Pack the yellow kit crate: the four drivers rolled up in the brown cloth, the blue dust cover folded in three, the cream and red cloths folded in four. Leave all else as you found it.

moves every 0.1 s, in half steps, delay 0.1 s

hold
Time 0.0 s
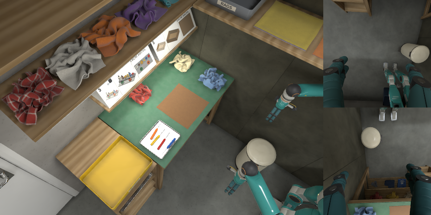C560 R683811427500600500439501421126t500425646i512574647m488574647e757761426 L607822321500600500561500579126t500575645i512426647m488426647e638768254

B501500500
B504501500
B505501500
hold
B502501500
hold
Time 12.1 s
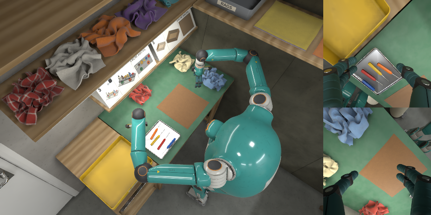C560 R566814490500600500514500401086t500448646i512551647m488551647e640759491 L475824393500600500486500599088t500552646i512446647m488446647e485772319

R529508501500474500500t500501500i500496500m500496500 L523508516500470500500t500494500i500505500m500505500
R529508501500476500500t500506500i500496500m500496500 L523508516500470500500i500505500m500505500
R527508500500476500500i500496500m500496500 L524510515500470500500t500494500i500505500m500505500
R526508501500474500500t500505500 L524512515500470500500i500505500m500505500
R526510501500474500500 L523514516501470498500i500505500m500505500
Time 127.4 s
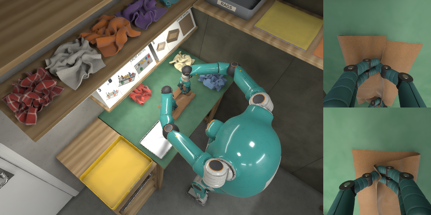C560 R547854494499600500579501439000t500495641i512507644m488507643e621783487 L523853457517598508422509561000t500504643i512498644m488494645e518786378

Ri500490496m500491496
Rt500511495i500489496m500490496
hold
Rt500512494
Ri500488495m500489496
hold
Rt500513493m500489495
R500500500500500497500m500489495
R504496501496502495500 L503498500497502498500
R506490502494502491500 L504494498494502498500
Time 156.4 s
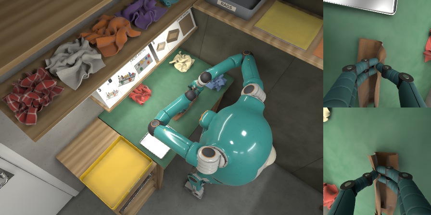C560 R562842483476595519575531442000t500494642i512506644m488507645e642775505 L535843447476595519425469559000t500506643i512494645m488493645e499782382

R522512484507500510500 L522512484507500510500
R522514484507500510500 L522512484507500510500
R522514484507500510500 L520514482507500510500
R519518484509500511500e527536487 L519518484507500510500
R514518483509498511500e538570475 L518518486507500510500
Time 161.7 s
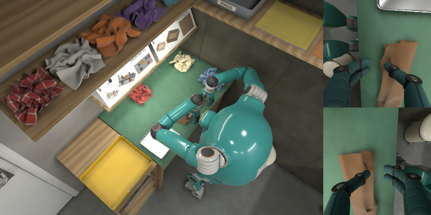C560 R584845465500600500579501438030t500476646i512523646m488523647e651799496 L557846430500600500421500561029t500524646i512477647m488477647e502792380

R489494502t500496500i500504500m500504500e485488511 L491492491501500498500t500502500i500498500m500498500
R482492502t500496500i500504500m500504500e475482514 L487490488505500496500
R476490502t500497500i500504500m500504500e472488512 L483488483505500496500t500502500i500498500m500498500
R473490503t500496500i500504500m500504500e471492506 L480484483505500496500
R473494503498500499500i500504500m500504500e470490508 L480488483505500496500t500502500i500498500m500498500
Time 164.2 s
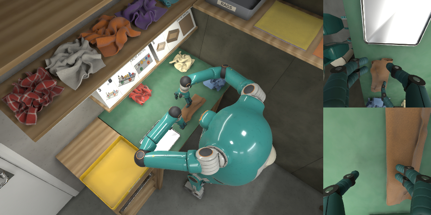C560 R544848467500600500579500439083t500449646i512550647m488549647e611799496 L533833415516597520421500562040t500529646i512472647m488472647e482787342

hold
R500502500
R499506502
R499508502
R500506500
R500506500
R500506500
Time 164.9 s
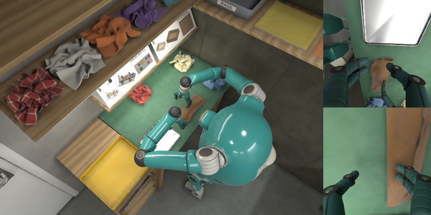C560 R544849467500600500579500439084t500449646i512550647m488550647e611799496 L533833415516597520421500562040t500529646i512472647m488472647e482787342

R502508501
R502508501
R500506500
R500500500
hold
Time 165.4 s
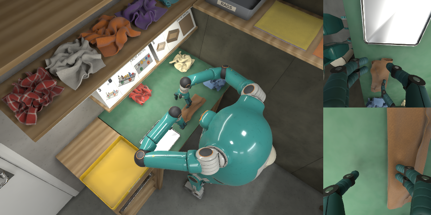C560 R544851467500600500579500439084t500449646i512550647m488550647e612800495 L533833415516597520421500562040t500529646i512472647m488472647e482787342

hold
hold
hold
hold
R501500498
R506500495
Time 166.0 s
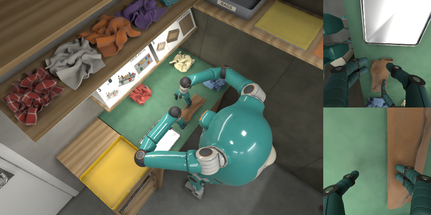C560 R544850467500600500579500439084t500449646i512550647m488550647e612800496 L533833415516597520421500562040t500529646i512472647m488472647e482787342

R510500493
R510502493
R510502493
R510502493
R510502493
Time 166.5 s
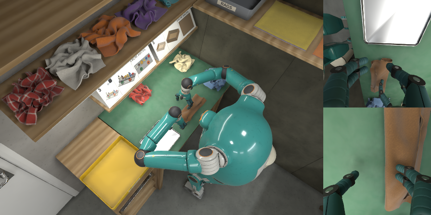C560 R546850465500600500579500439084t500449646i512550647m488550647e613800496 L533833415516597520421500562040t500529646i512472647m488472647e482787342

R510502493
R510502493
R510500493
R509500491
R509502491
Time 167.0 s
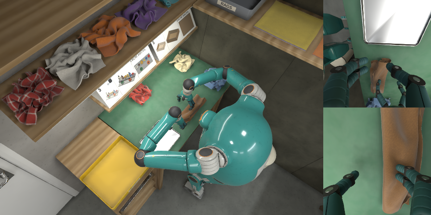C560 R549850463500600500579500439084t500449646i512550647m488550647e615801496 L533833415516597520421500562040t500529646i512472647m488472647e482787342

R510502493
R510502493
R510502493
R510502493
R510502493502502501500
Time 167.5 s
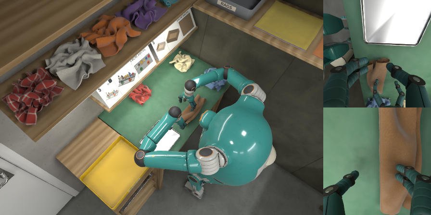C560 R551850461500600500579499439084t500449646i512550647m488550647e616801496 L533833415516597520421500562040t500529646i512472647m488472647e482787342

R510502493
R510502493
R510502493m500501500
R510502493
R510502493
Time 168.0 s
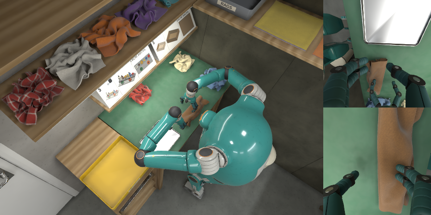C560 R554850459500600500579500438084t500449646i512550647m488550647e618802496 L533833415516597520421500562040t500529646i512472647m488472647e482787342

R509502494
hold
hold
hold
R501500498
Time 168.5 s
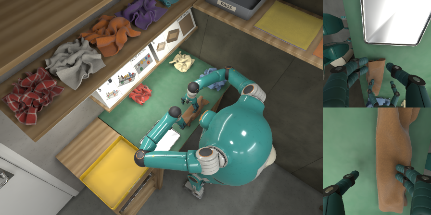C560 R556851458500600500579500438084t500449646i512550647m488550647e618802496 L533833415516597520421500562040t500529646i512472647m488472647e482787342

R506500495
R510502493
R510502493
R510502493500498500500
R511502491
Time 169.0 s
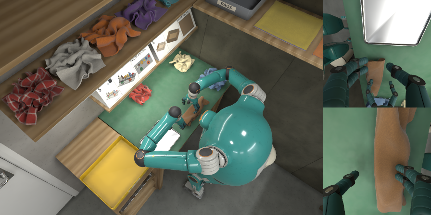C560 R557850456500600500579500438083t500449646i512549647m488549647e619802496 L533833415516597520421500562040t500529646i512472647m488472647e482787342

R511502491
R511502491
R509502494i500501500
R504502498i500501500m500501500
hold
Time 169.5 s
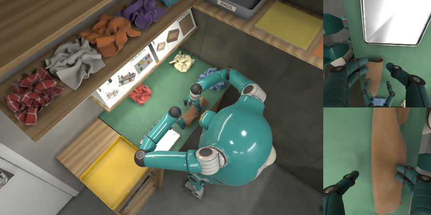C560 R560850454500600500579500439084t500449646i512550647m488550647e620803496 L533833415516597520421500562040t500529646i512472647m488472647e482787342

hold
hold
hold
hold
R504494495t500498500i500502500m500502500
R507490493t500496500i500504500m500505500e500486507
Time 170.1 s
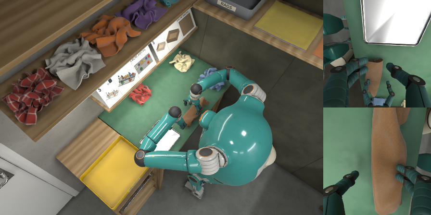C560 R560850454500600500579500439084t500449646i512550647m488550647e621803496 L533833415516597520421500562040t500529646i512472647m488472647e482787342

R511492491m500504500e501484508
R514496491t500496500i500503500m500503500
R517500487
R515502489
R509504494
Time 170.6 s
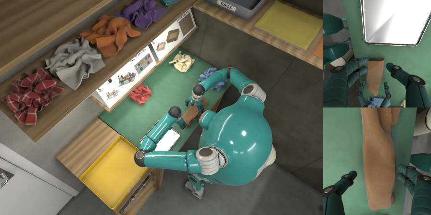C560 R563849451500600500579500439093t500444646i512554647m488554647e621801497 L533833415516597520421500562040t500529646i512472647m488472647e482787342

hold
R500500500
hold
hold
hold
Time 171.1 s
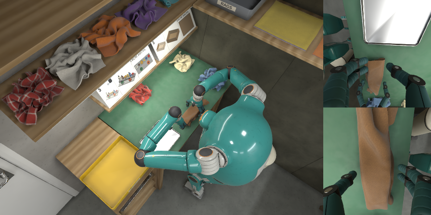C560 R564849451500600500579500439093t500444646i512554647m488554647e622802497 L533833415516597520421500562040t500529646i512472647m488472647e482787342

hold
hold
hold
hold
hold
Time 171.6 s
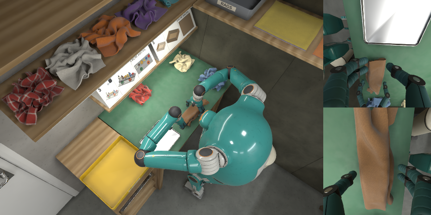C560 R564849451500600500579500439093t500444646i512554647m488554647e622802497 L533833415516597520421500562040t500529646i512472647m488472647e482787342

hold
hold
hold
hold
hold
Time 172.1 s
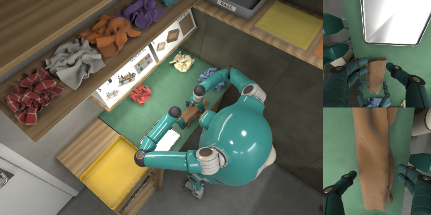C560 R564849451500600500579500439093t500444646i512554647m488554647e622802497 L533833415516597520421500562040t500529646i512472647m488472647e482787342

hold
hold
hold
hold
hold
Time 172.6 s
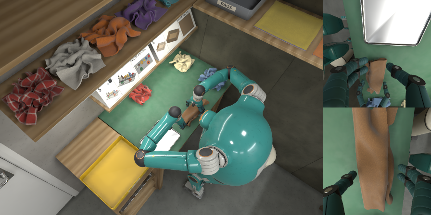C560 R564849451500600500579500439093t500444646i512554647m488554647e622802497 L533833415516597520421500562040t500529646i512472647m488472647e482787342

hold
hold
hold
hold
hold
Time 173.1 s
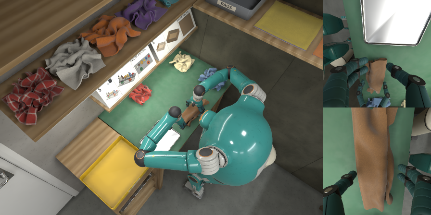C560 R564849451500600500579500439093t500444646i512554647m488554647e622802497 L533833415516597520421500562040t500529646i512472647m488472647e482787342

hold
hold
hold
hold
hold
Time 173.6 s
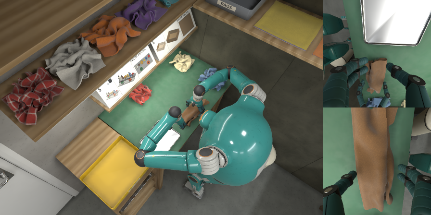C560 R564849451500600500579500439093t500444646i512554647m488554647e622802497 L533833415516597520421500562040t500529646i512472647m488472647e482787342

R500502500
R499506502
R496512502
R496514502
R496514502
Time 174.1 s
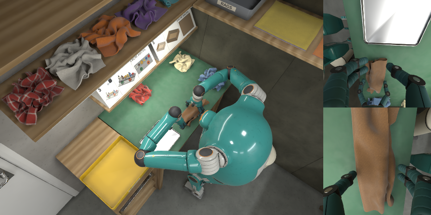C560 R564851451500600500579500439093t500444646i512554647m488554647e622802497 L533833415516597520421500562040t500529646i512472647m488472647e482787342

R495512504
R495512504
hold
hold
R500500500
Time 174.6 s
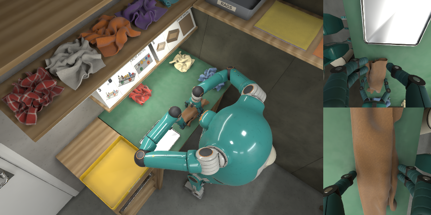C560 R563854452500600500579500439093t500444646i512554647m488554647e622803496 L533833415516597520421500562040t500529646i512472647m488472647e482787342

hold
Rt500507500i500496500m500496500
Ri500495500m500495500
hold
Rt500502500i500495500m500495500
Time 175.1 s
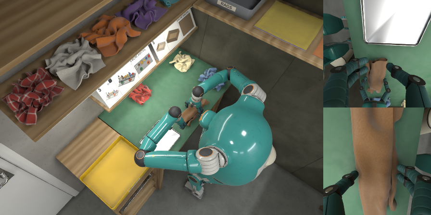C560 R563854452500600500579500439085t500449646i512551647m488551647e622803496 L533833415516597520421500562040t500529646i512472647m488472647e482787342

Ri500495500m500495500
Ri500495500m500495500
Rt500503500i500495500m500495500
Rt500504500i500495500m500495500
Rt500504500i500495500m500495500
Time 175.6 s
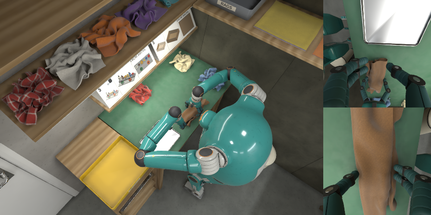C560 R563853452500600500579500439078t500450646i512545647m488545647e622803496 L533833415516597520421500562040t500529646i512472647m488472647e482787342

Rt500504500i500495500m500495500
Rt500504500i500495500m500495500
Rt500505500i500495500m500495500
Ri500495500m500495500
Rt500505500i500495500m500495500
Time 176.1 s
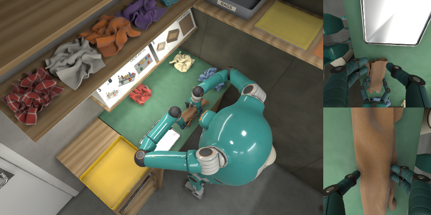C560 R563853452500600500579500439068t500453646i512538647m488538647e622803496 L533833415516597520421500562040t500529646i512472647m488472647e482787342

Rt500505500i500495500m500495500
Rt500505500i500495500m500495500
Rt500505500i500495500m500495500
Rt500501500i500495500m500495500
Ri500495500m500495500
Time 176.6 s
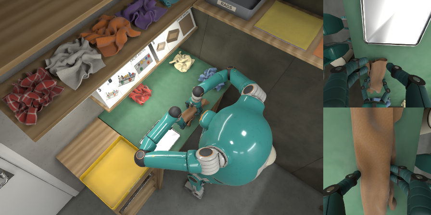C560 R563853452500600500579501439063t500455645i512535647m488534647e622803496 L533833415516597520421500562040t500529646i512472647m488472647e482787342

Rt500501500i500494500m500494500
Rt500501500
Rt500501500i500494499m500494499
R500502500t500501500i500494499m500494499
Ri500494499m500494499
